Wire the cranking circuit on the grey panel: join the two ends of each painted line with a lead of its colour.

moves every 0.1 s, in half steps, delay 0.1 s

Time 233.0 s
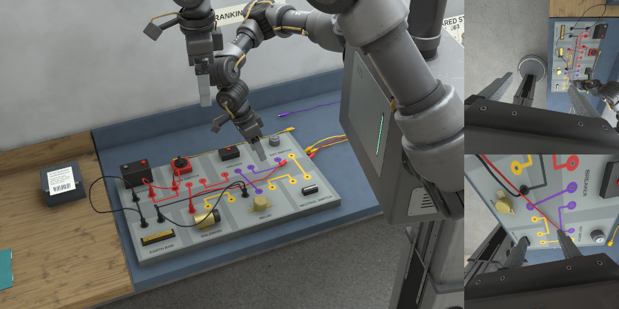C539 R508747559533594498469512594060e512662608 L475638477500600500488500599110e531563430

R576518532521508495500e497486502
R549520517508504497500e501494502
R526516506e500496500
R510508500e496496498
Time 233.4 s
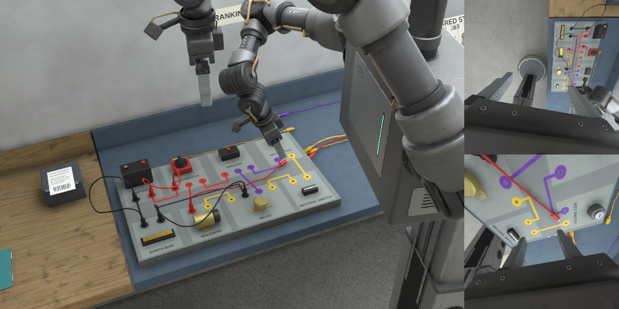C539 R521750564535593509474500597060e511658609 L476638477500600500488500599110e531563430

Re497496499
hold
R500500500
hold
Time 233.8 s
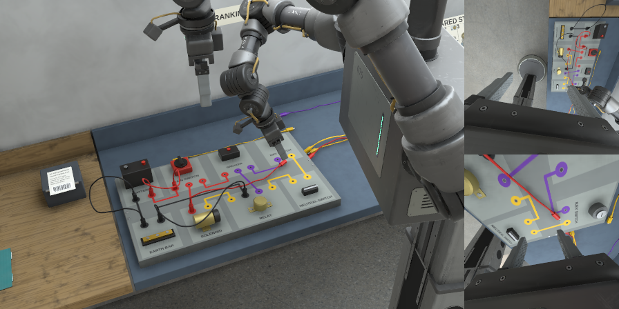C539 R522751564535593509474500597060e510658608 L475638477500600500488500599110e531563430

R501502504502500499471
R501504516505496489500
R503508529508492477500e470498477
R503516537510490466500e447494459
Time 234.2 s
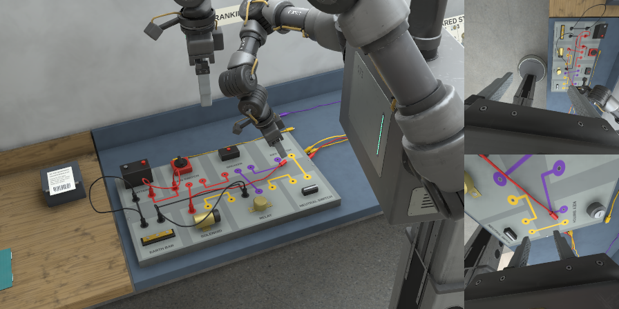C539 R522752566539591511473500596039e510658608 L476638477500600500488500599110e531563430

R502526538513488462500e432502440
R503540537516488460500e425520423
R507552531516488460500e428540411
R508562526514490464500e436554404
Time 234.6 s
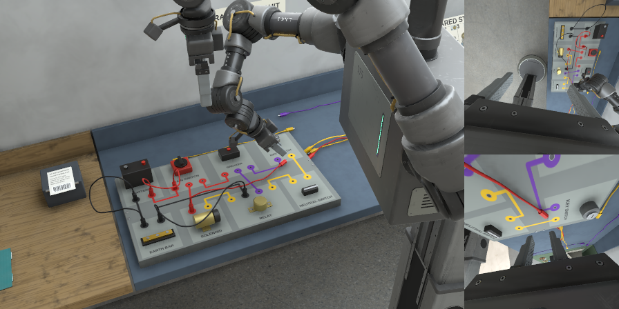C539 R523759574562575524465499594031e495661594 L475638477500600500488500599110e531563430

R508570519511490470500
R508564512507492483500
R507552507503496493469
R505530504
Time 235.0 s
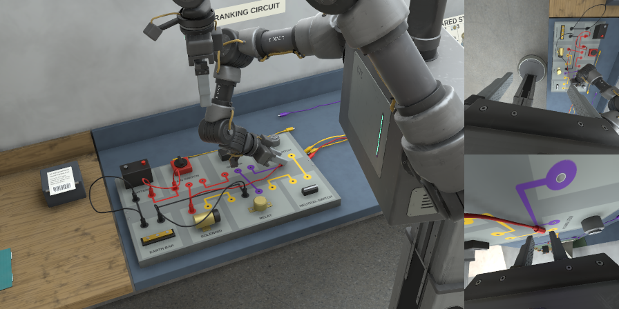C539 R524770577570564530460500592031e489671581 L475638477500600500488500599110e531563430

hold
hold
hold
hold
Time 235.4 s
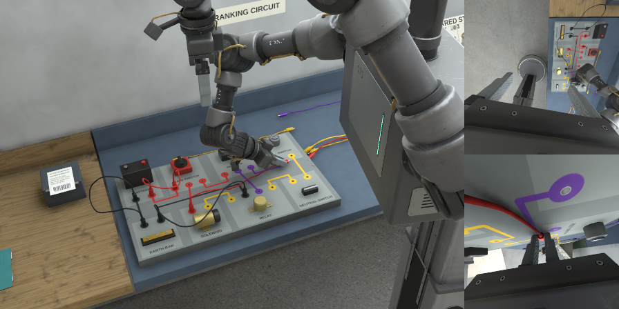C539 R525772577570564531460500592013e489674580 L476638477500600500488500599110e531563430

hold
hold
hold
R502502499500500500510
R501502497
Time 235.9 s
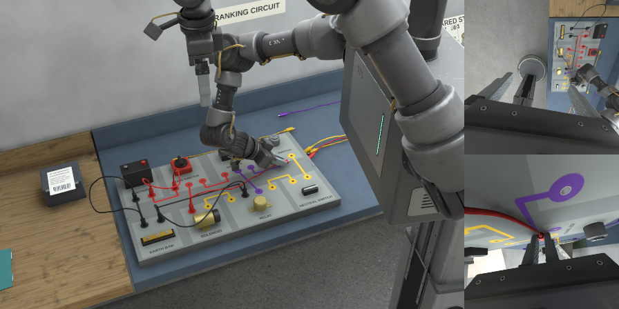C539 R525772577570564530460500592013e489674580 L475638477500600500488500599110e531563430

R503500498
R504498499
hold
R504500502
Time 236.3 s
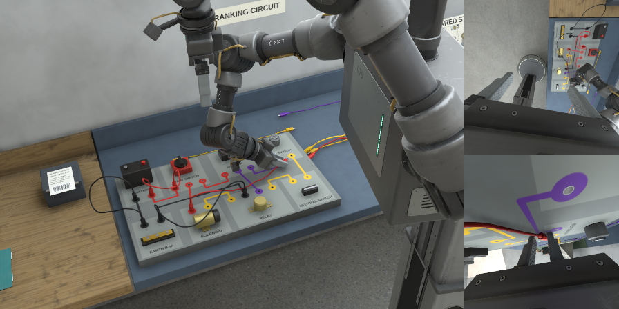C539 R525773577570564530460500592023e489674580 L475638477500600500488500599110e531563430

hold
R503500501500500500477
hold
hold
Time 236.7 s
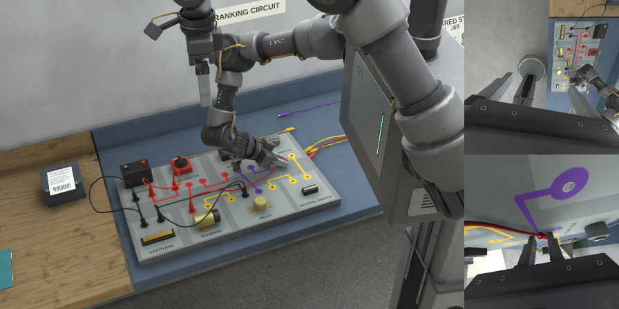C539 R525773577570564530460500592017e490674580 L475638477500600500488500599110e531563430

hold
R500500500
hold
hold
